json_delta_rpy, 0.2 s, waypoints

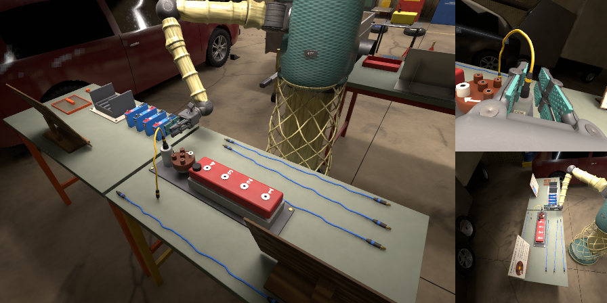R 708 -496 177, 97 -24 -2, -24 -97 -2, 24. Camera 1478 141 815, -71 -33 -63, -40 92 -4

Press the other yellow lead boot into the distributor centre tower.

{"arm": {"position": {"x": -9.8, "y": 9.8, "z": 36.1}, "rotation": {"roll": 1.6, "pitch": 0.7, "yaw": -1.7}}}
